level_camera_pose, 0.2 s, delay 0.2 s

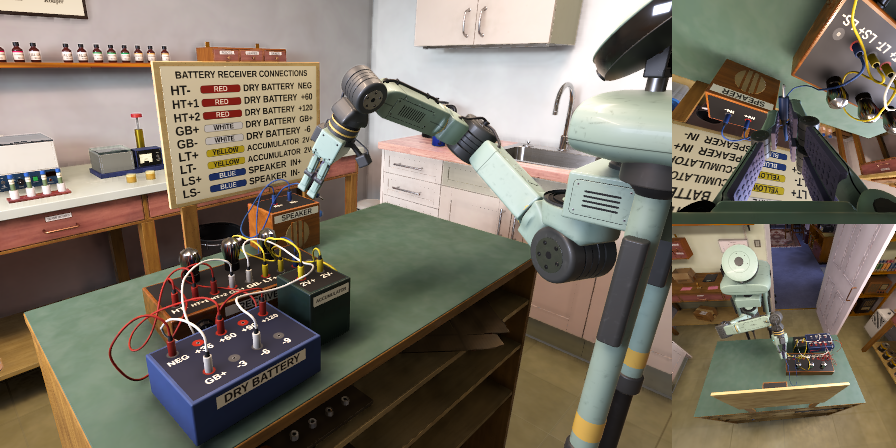R -53 259 947, -43 85 30, -42 10 -90, 10. Base. Camera 482, 0 35 94, 100 -1 0
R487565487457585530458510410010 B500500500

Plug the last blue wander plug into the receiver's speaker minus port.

R478579474441570540444501417008
